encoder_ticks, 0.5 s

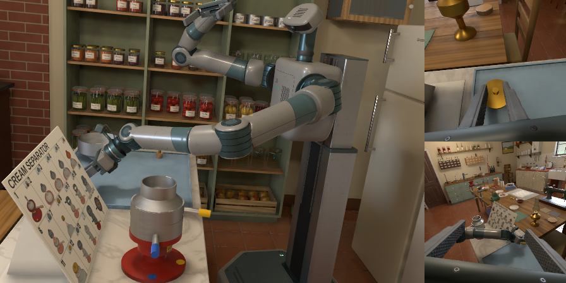R joints 94 30 -23 130 -94 91 61, 464 -53 597, 55 77 -32, 73 -63 -27, 128. L joints 75 31 -88 72 -138 46 54, 904 214 45, 73 -7 -68, -10 -100 0, 32. Torso joints 645. Base. Camera 801 1526 601, -25 -93 -28, -97 23 9
3116,2389,1786,3528,975,3084,2744,128,2902,2397,1052,2868,478,2574,2663,32,645,0,0,2048

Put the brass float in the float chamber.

3115,2389,1786,3527,975,3084,2744,128,2897,2387,1052,2844,479,2561,2654,32,645,0,0,2048
